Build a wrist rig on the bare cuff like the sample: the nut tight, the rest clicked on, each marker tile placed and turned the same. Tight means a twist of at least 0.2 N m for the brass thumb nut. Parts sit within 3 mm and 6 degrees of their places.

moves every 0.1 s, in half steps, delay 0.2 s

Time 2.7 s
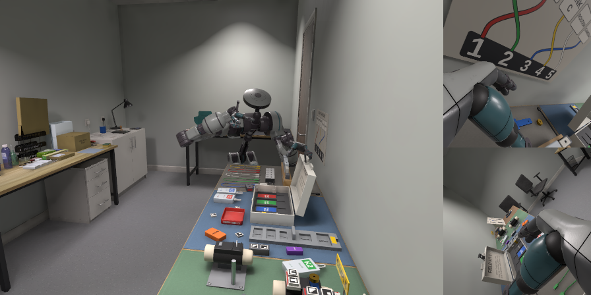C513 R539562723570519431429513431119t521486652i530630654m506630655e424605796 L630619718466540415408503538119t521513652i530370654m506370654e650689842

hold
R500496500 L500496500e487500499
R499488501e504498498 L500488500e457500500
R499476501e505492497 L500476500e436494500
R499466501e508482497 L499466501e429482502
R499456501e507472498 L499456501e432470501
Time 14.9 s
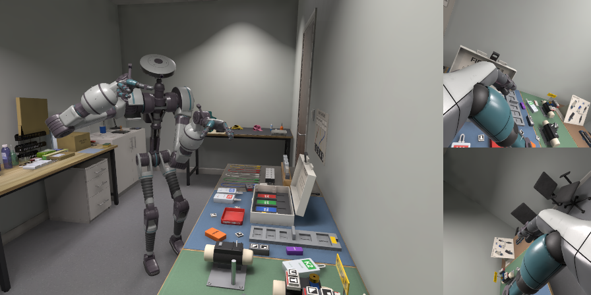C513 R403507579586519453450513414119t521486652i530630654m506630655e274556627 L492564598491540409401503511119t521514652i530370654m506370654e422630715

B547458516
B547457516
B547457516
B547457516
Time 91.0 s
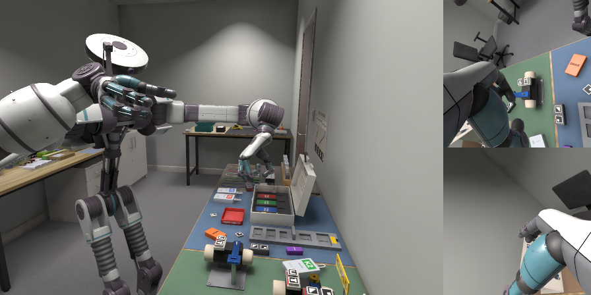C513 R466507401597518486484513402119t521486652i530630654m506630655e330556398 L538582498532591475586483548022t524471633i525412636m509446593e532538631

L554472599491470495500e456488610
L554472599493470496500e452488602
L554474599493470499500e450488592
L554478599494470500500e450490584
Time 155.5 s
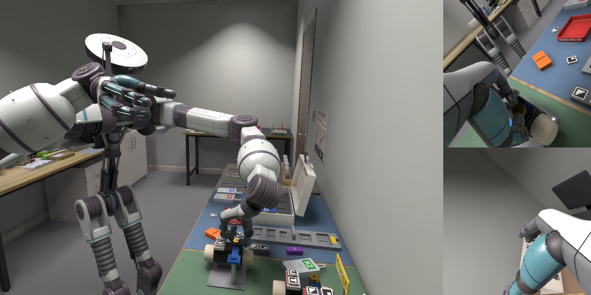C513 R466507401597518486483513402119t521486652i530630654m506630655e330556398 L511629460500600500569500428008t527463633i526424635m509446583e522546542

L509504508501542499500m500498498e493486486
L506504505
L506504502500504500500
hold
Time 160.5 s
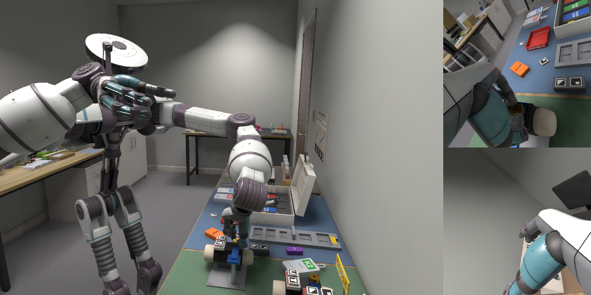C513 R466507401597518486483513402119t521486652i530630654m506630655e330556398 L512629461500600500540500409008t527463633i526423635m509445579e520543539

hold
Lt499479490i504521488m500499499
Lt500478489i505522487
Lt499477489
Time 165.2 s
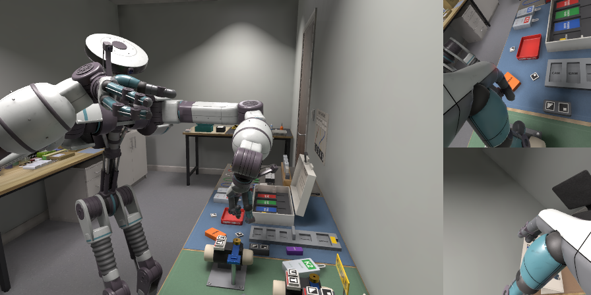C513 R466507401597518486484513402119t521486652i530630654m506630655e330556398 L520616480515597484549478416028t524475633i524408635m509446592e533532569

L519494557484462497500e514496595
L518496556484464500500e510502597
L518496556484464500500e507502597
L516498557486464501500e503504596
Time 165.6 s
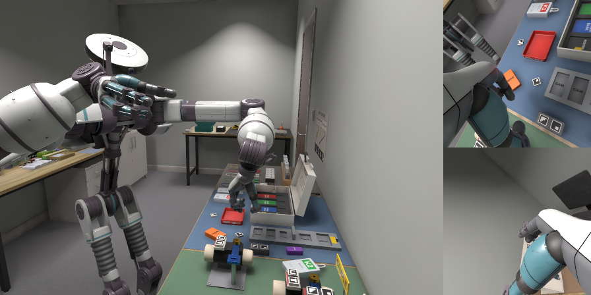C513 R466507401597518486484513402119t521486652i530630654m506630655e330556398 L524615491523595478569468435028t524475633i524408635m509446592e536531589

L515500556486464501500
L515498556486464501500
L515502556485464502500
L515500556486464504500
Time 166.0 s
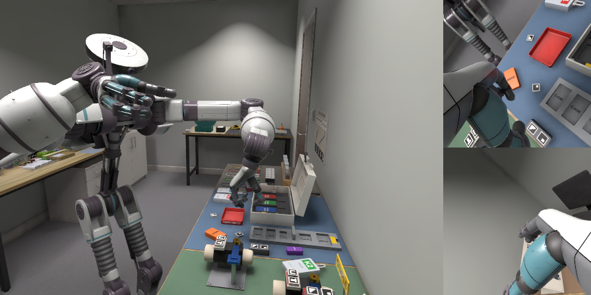C513 R466507401597518486484513402119t521486652i530630654m506630655e330556398 L528614502530592475583462459028t524475633i524408635m509446592e536532609

L515500556488464505500e483502592
L515500556488462505500
L515502556488462505500
L512504556488464505500
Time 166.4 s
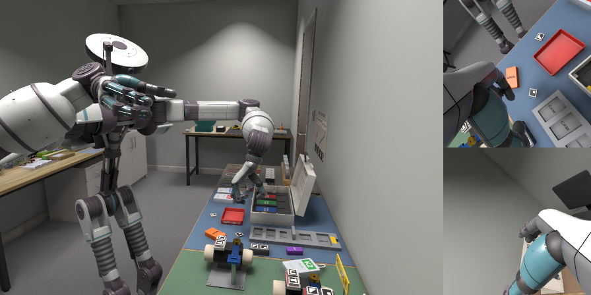C513 R466507401597518486484513402119t521486652i530630654m506630655e330555398 L531614514535590475591461486028t524475633i524408635m509446592e533533628

L512502556489464506500
L512502556488464508500
L512504556488464508500
L512504556489464506500
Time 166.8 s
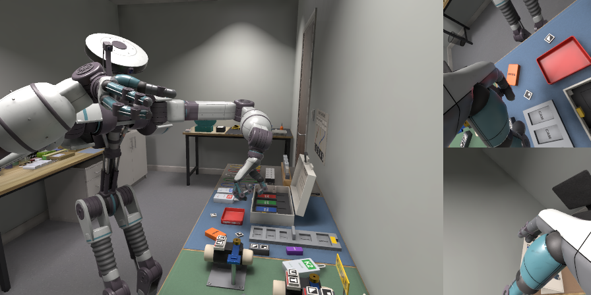C513 R466507401597518486483513402119t521486652i530630654m506630655e330556398 L534615526537590477593465514028t524475633i524408635m509446592e527535646

L512504556491464508500e461498575
L512504556491462508500e458496575
L510504555489462506500e455498572
L509506556489464506500
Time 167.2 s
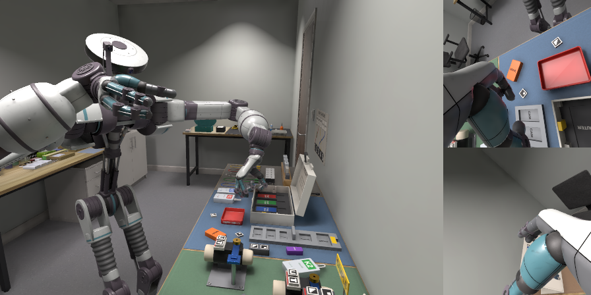C513 R466507401597518486483513402119t521486652i530630654m506630655e330556398 L536616537538590481587472541028t524475633i524408635m509446592e519535662

L509504556489464506500
L508506558489464506500
L509506556489464506500
L509506556489462506500
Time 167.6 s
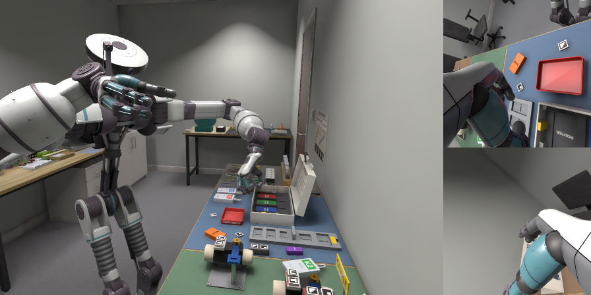C513 R466507401597518486483513402119t521486652i530630654m506630655e330556398 L538617549539591485574479564028t524475633i524408635m509446592e508536676

L508506555490462505500
L506506556489462504500
L506506556489464504500
L505508558489464504500
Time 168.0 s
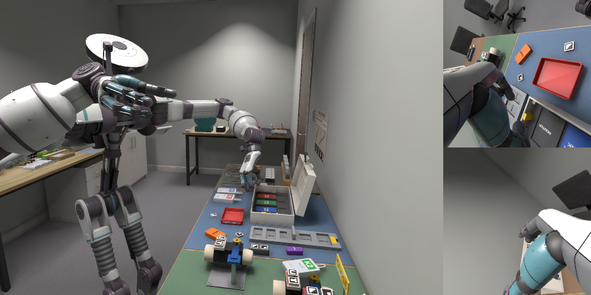C513 R466507401597518486483513402119t521486652i530630654m506630655e330556398 L540618561539591489554487583028t524475633i524408635m509446592e497535688

L506508556489464504500
L505508555490462502500
L505506555490462502500
L503508556489462501500e437498538
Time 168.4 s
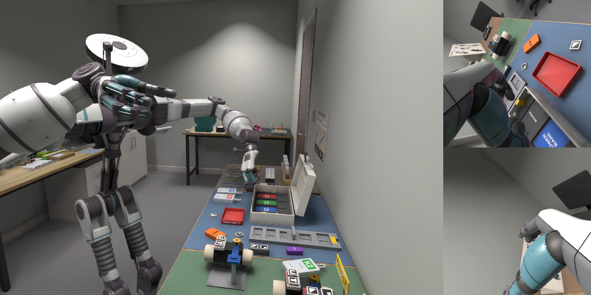C513 R466507401597518486483513402119t521486652i530630654m506630655e330556398 L541620573539592492530495595028t524475633i524408635m509446592e484533698

L503510556489464501500
L503508556489464501500
L502506555490462502500
L502510555489462504500
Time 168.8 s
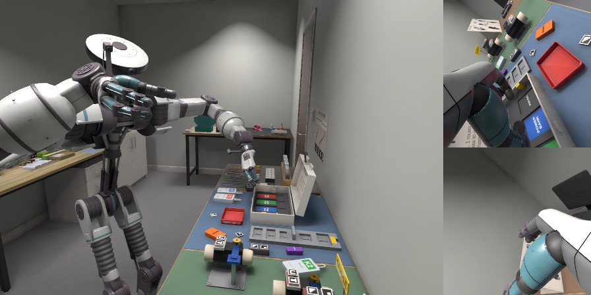C513 R466507401597518486483513402119t521486652i530630654m506630655e330556398 L542621585540592496504503600028t524475633i524408635m509446592e472532705

L502510555489462504500e438510528
L502510558489462504500
L502508555489462504500
L502510555490464505500
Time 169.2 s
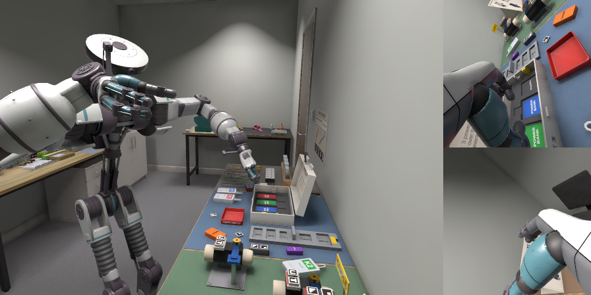C513 R466507401597518486483513402119t521486652i530630654m506630655e330556398 L542624598537593500472511595028t524475633i524408635m509446592e459533711

L502510555492464506500
L502510558492462506500e434542517
L501510557492462506500e431552514
L501512557492462506500
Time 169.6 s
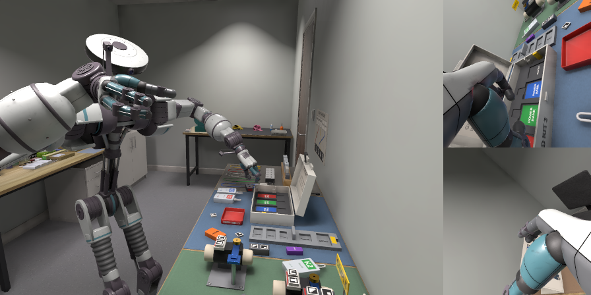C513 R466507401597518486483513402119t521486652i530630654m506630655e330556398 L543626608533594503451515586028t524475633i524408635m509446592e447539714

L498514557491462508500
L501510557491462508500
L499512555492462509500
L499514555494462510500e453544499
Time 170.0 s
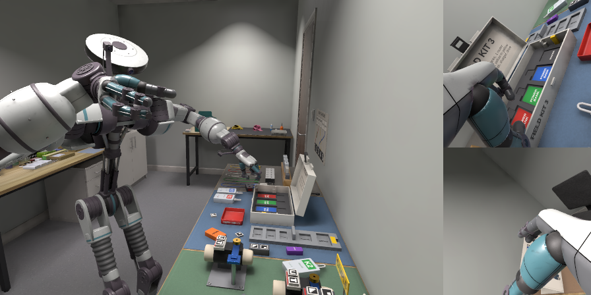C513 R466507401597518486483513402119t521486652i530630654m506630655e330556398 L542628620527596504428517568028t524475633i524408635m509446592e434549716

L499514555494462510500e454544497
L499514555492462509500e457538497
L496516555494464510500e464532495
L498516554494464510500e470530495
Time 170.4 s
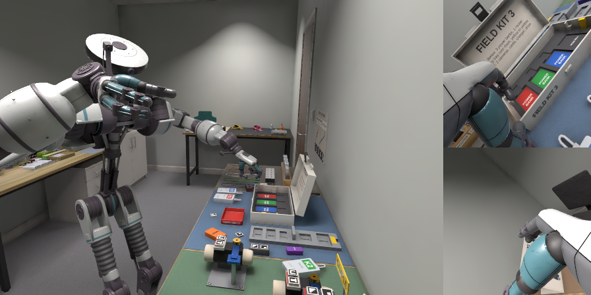C513 R466507401597519486483513402119t521486652i530630654m506630655e330556398 L542631632518598505412514545028t524475633i524408635m509446592e425557716

L496522555494462513500e477530493
L499518552492462512500e480528493
L496528550494462513500e485530492
L498524538495464512500e495526493
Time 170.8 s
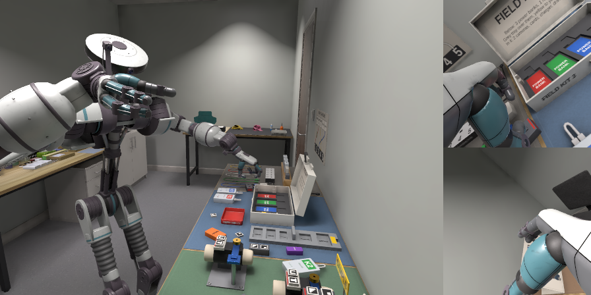C513 R466507401597519486483513402119t521486652i530630654m506630655e330556398 L541635643508600503402507519028t524475633i524408635m509446592e419563715

L499522526496470510500e502524491
L499518513498478509500
L500508503499488504500
hold
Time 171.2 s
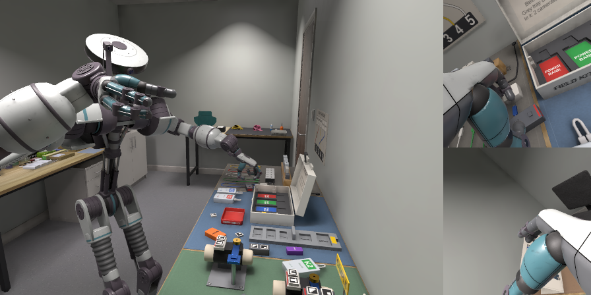C513 R466507401597518486483513402119t521486652i530630654m506630655e330556398 L540640649500600500400500497028t524475633i524408635m509446592e419568713

hold
hold
L500516503
L502534504501498501500
L503546505e504516496
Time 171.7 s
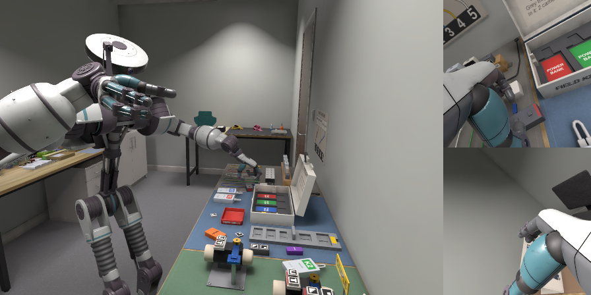C513 R466507401597518486483513402119t521486652i530630654m506630655e330556398 L540640649500600500400500495028t524475633i524408635m509446592e419568713

L502544504e502522491
L500536503
L499524501
L499516499
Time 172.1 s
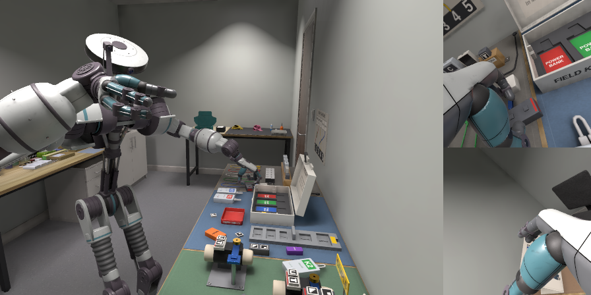C513 R466507401597518486483513402119t521486652i530630654m506630655e330555398 L540649650499600501400499494028t524475633i524408635m509446592e420572712

L501508499
hold
L500500500
Lt500498500i500502500
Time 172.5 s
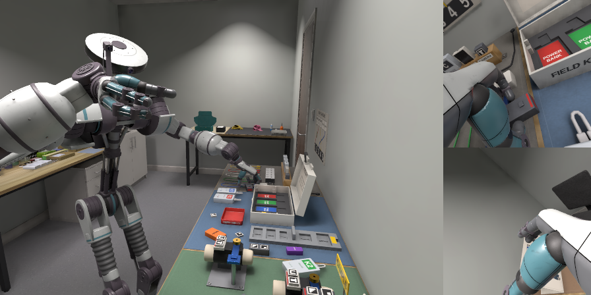C513 R466507401597518486483513402119t521486652i530630654m506630655e330555398 L540652650499600501400499494028t524475633i524408635m509446592e420572712

Lt500495500i501505500
hold
Lt500496500i501505500
Li500505500
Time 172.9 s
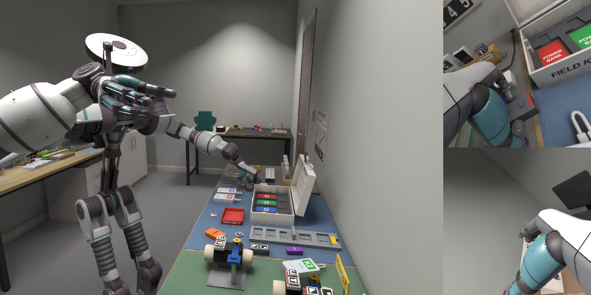C513 R466507401597518486483513402119t521486652i530630654m506630655e330555398 L540652650499600501400499494022t524472633i525412635m509446592e420572712

Lt499498500i500505500
Lt500502500i499500500
Lt500499499i500502499m500500499
Lt501495498i501505498m500500496
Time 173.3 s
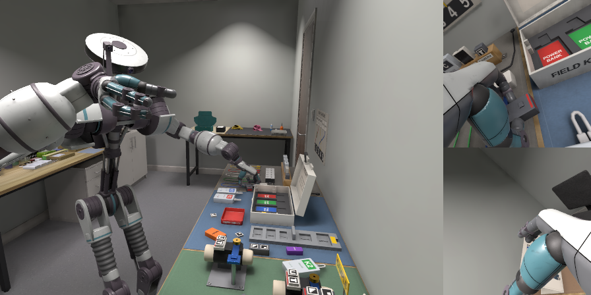C513 R466507401597518486483513402119t521486652i530630654m506630655e330555398 L540652650499600501400499494019t524470634i525416635m509446592e420572712

Lt500493498i501508497
Lm500500496
L500494500t500492498i501508497m500500496
L500488500m500500496
L500478500m500500496
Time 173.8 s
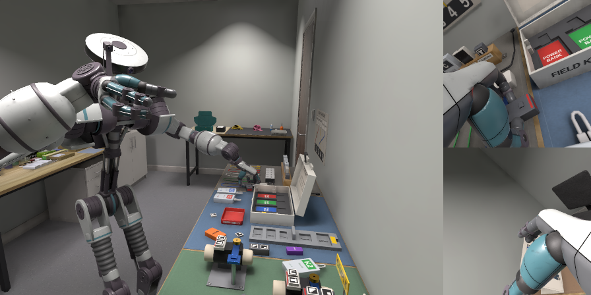C513 R466507401597518486483513402119t521486652i530630654m506630655e330555398 L540652650499600501400499494017t524469633i526417635m509446588e420572712

L500472500m500500496
L500464500e495488506
L500462500i502509497m500500497e499492501
L499476499
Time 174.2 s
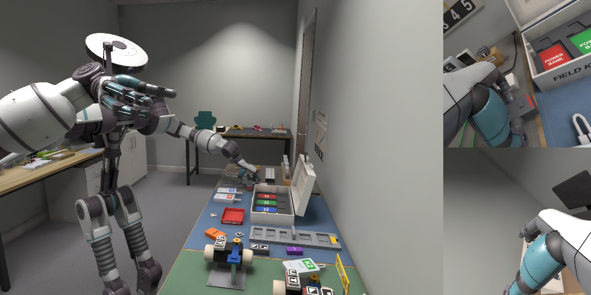C513 R466507401597518486483513402119t521486652i530630654m506630655e330556398 L540647650500600501400500494016t524468633i526417635m509446582e420570712

L503486497m500499498
hold
hold
L500482497501504496500
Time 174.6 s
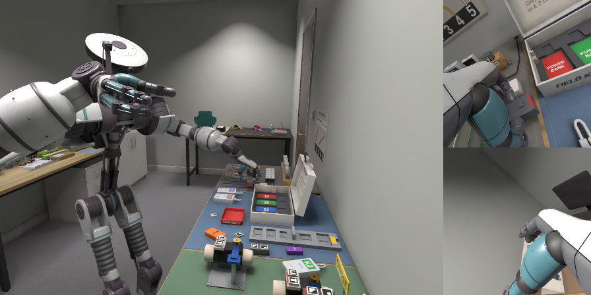C513 R466507401597518486483513402119t521486652i530630654m506630655e330556398 L540643650499600501400499494016t524468633i526417635m509445580e420569713

L500462494504508493500
L503432479505518486500e486486504
L509414457509526478500e490486505
L514412435511530475500e507490504
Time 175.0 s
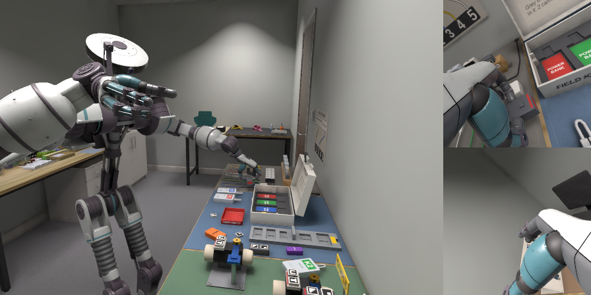C513 R466507401597518486483513402119t521486652i530630654m506630655e330556398 L540638649503600502400503498017t524468633i526417635m509445579e418567713

L518422420510530477500e530494500
L524434406507532477500e545494500
L522446399507534480500e558492498
L519456394506536481500e568488496
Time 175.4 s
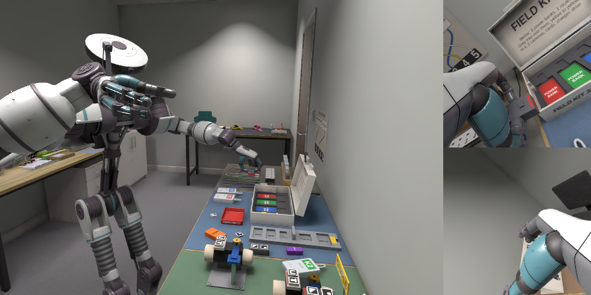C513 R466507401597518486483513402119t521486652i530630654m506630655e330556398 L544620635521598506404519520017t524468633i526417635m509445579e423565714

L519460391505536483500e576488492
L517468390505538488500e589478490
L516472389504538493500
L514476387504540496500
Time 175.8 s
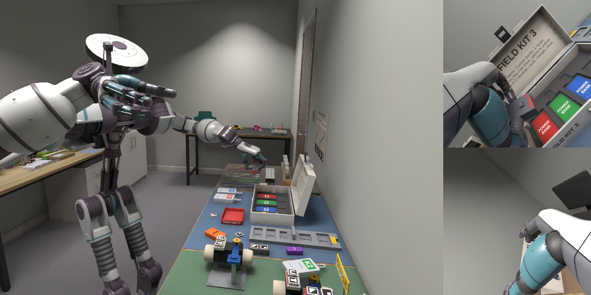C513 R466507401597518486483513402119t521486652i530630654m506630655e330556398 L549611613535594504415529545017t524468633i526417635m509445579e439562713

L513480386504540498500
L511484385506540500500e623426470
L507488383506540500500
L503488382504540498500
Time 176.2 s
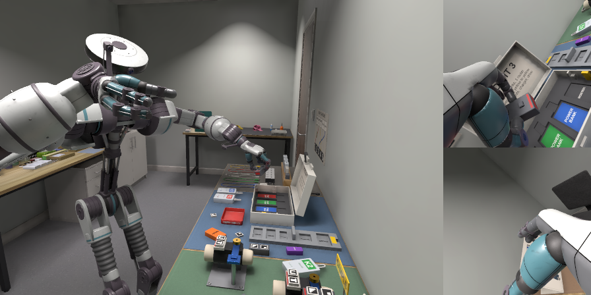C513 R466507401597518486483513402119t521486652i530630654m506630655e330556398 L552606589538593498432529567017t524468633i526417635m509445579e462550708

L503488385504540498500t502493498i501509497
L501492384504540498500
L497494383506540500500
L496496381507538504500
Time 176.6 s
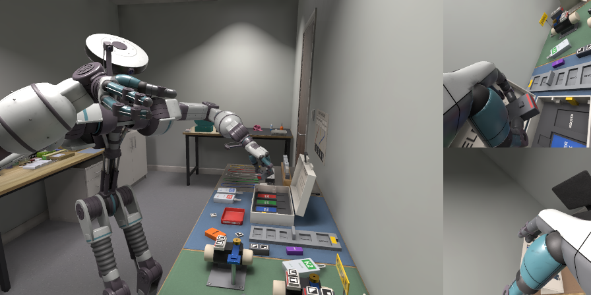C513 R466507401597518486483513402119t521486652i530630654m506630655e331556398 L553604565537592491455526585017t525468633i526417635m509445579e486538696

L494498383509538511500
L493498381510536516500
L490498382511534518500
L486500380513532519500e591444370
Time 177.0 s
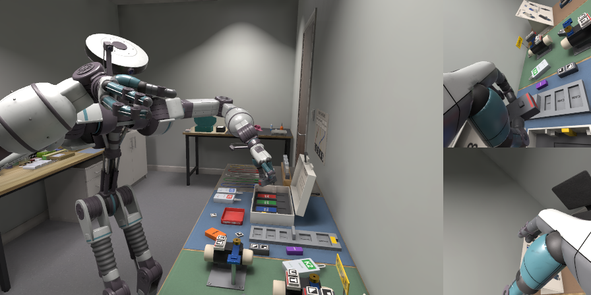C513 R466507401597519486483513402119t521486652i530630654m506630655e331556398 L551604540530595488479519596017t525468633i526417635m509445579e507529677

L481502382516530522500
L480504384516528525500
L476508382514526523500
L470510383513522519500e551488361
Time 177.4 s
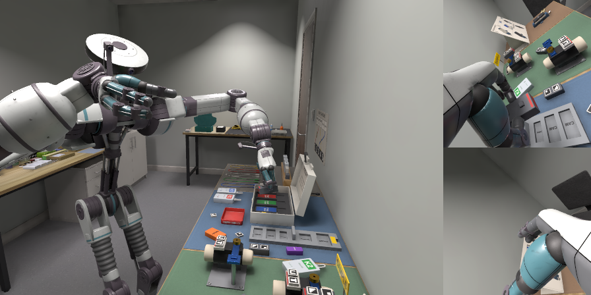C513 R466507401597519485483513402119t521486652i530630654m506630655e331556398 L548604516514599493499507600017t525468633i526417635m509445579e525519649

L466510384509516514500e540490367
L462510389505508507500e528490381
L457516392e520494390
L452514394e513492392
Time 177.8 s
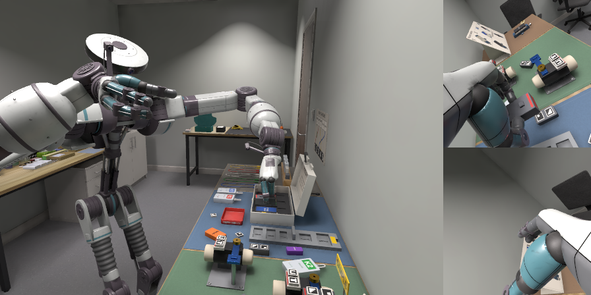C513 R466507401597519486483513402119t521486652i530630654m506630655e331556398 L541606492501600500513500599017t525468633i526417635m509445579e533517621

L448518395e508490392
L447522397e503494394
L443526401e499496392
L439530406e493498393
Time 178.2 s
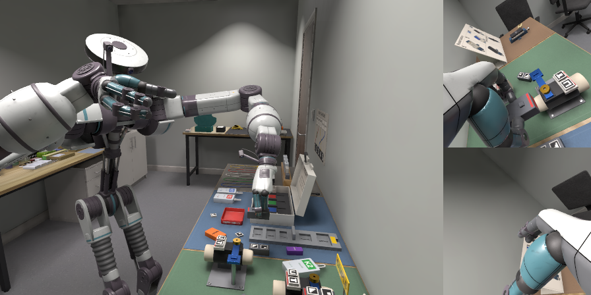C513 R466507401597518486483513402119t521486652i530630654m506630655e330556398 L529610467501600501513499599017t525468633i526417635m509445579e535515598

L436532409e489500397
L438536419e486506405
L444546437e487514419
L464536460e490510445
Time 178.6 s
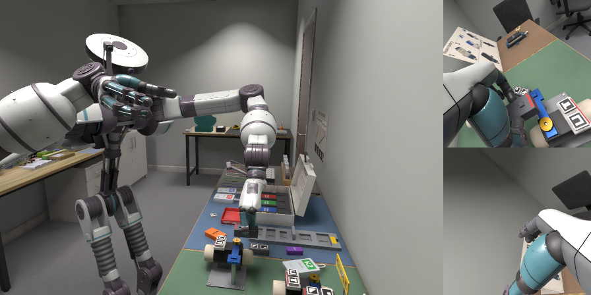C513 R466507401597518486483513402119t521486652i530630654m506630655e331556398 L518616450501600501513499599017t525468633i526417635m509445579e533516576

L481530483e494512471
L496516496e498508490
Le500502500
hold
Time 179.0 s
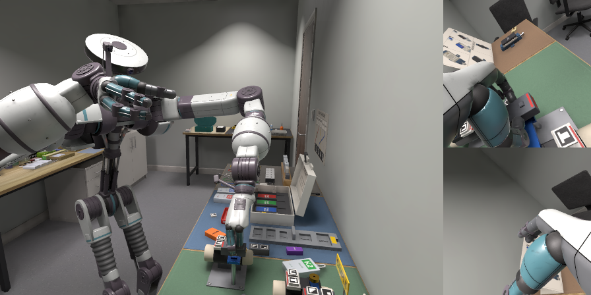C513 R466507401597518486483513402119t521486652i530630654m506630655e330556398 L511624442501600501513499599017t525468633i526417635m509445579e532518568

hold
L503502500500502500500
L503508500501504501500
L503510500501504501500
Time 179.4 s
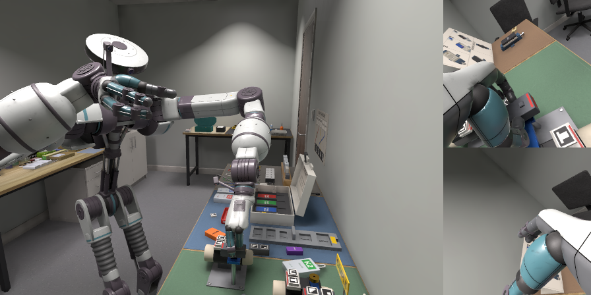C513 R466507401597518486483513402119t521486652i530630654m506630655e330556398 L511624442501600500513500599017t525468633i526417635m509445579e532519568

L503508500500504500500
L500508500
L500508500t499493498
L500508500
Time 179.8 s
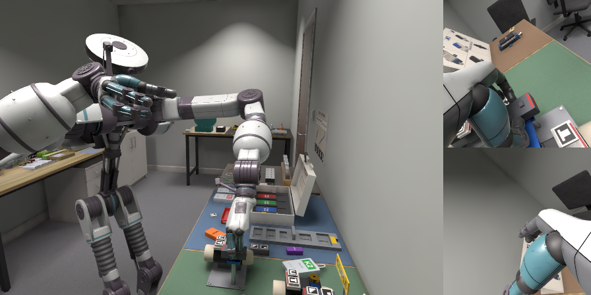C513 R466507401597518486483513402119t521486652i530630654m506630655e330556398 L512626442501600501516499599017t525468633i526417635m509445579e532521568

L500506500
L500504500
hold
hold
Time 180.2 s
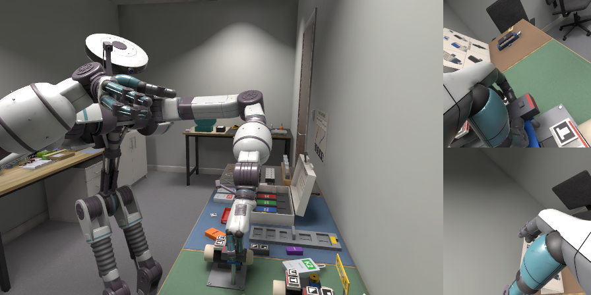C513 R466507401597518486483513402119t521486652i530630654m506630655e330556398 L512627442501600501516499599017t524468633i526417635m509445579e532522568

Lt501488496i502513495
L500504500t502484494i503517493
L500510500i503517492
L500514500t502483494i503518492
L500520500e498506493
L500524500e498506493
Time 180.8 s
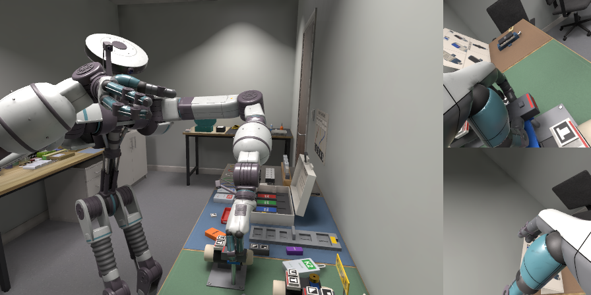C513 R466507401597518486483513402119t521486652i530630654m506630655e330556398 L512627442501600500516500599016t525468633i527417635m509445579e532523568

Le500508494
hold
L500514500
L500504500
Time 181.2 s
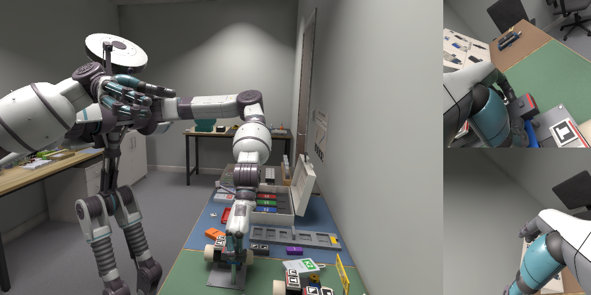C513 R466507401597518486483513402119t521486652i530630654m506630655e330556398 L512628442501600500516500599017t525468633i527417635m509445579e532522568

L500498500
L500494500
L500494500
L500494500
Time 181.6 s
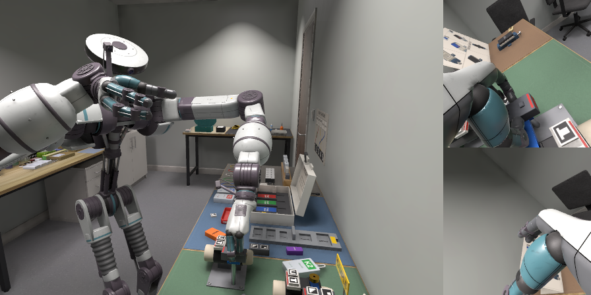C513 R466507401597518486483513402119t521486652i530630654m506630655e330556398 L512627442501600501516499599016t525468633i527418635m509445579e532522568

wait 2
Lt501486495i502514494
Lt500495498i500505498
Lt500501500i500499500
hold
Lt500501499
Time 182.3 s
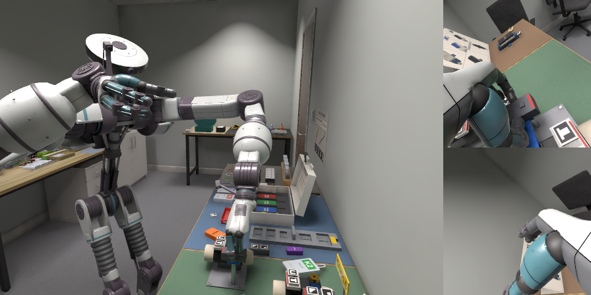C513 R466507401597518486483513402119t521486652i530630654m506630655e330556398 L512627442501600500516499599017t525468634i526417636m509445579e532522568

Lt500501499i500500499
Lt500503500i500497500
Lt500506500i499493499m500501504
Li498494499m500500507
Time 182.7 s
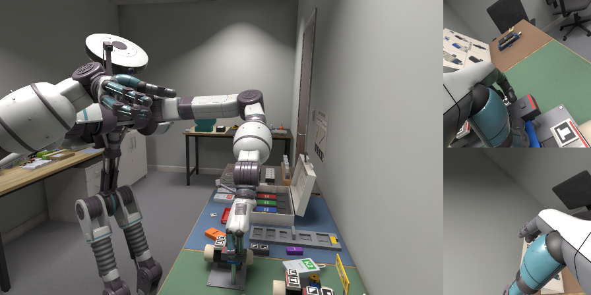C513 R466507401597518486483513402119t521486652i530630654m506630655e330556398 L512627442501600500516499599020t525470634i527415636m509445579e532522568

Lt499502499m500500507
Lt499499500i499500500m500500507
L500494500m500501506
L499486501t500499500m500500505
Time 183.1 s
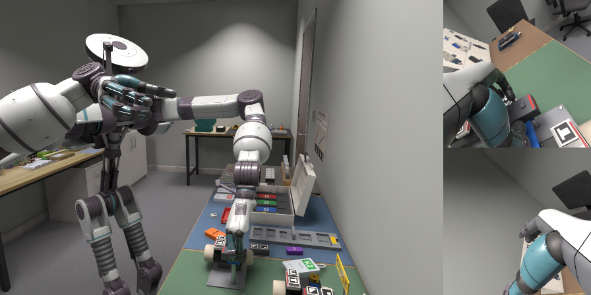C513 R466507401597518486483513402119t521486652i530630654m506630655e330556398 L512627442501600501516499599028t524475633i525409635m509445587e532522568

L501476508e501480511
L501470520497500497500t500498500i500502500e503472524
L501470547490498494500e508462555
L499476577482498490500t501493498i501507498m500500498e514476593
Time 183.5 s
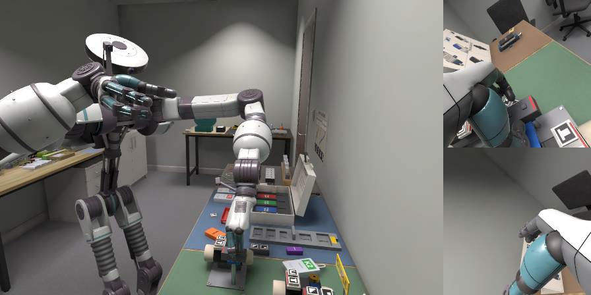C513 R466507401597518486483513402119t521486652i530630654m506630655e330556398 L512623443501600500516499599026t524474633i525410635m509445592e532518571

L494482594478498489500t500498500i500502500m500500501e521530633
L493492595476496484500t500495499i501505499m500500499e521578652
L493502595476494484500t500501501i500498501m500500501
L491508601475494483500
